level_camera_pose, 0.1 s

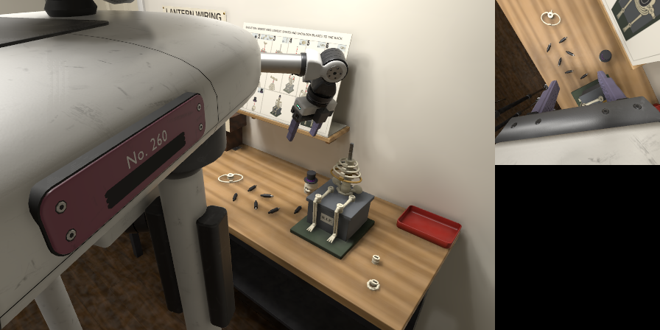R 150 418 905, -23 93 28, 86 7 50, 73. Base. Camera 1482, -1 50 87, 100 2 0
R537604476477593528586507550073 B500500500

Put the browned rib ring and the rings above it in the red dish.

R549602469469591526577508563073
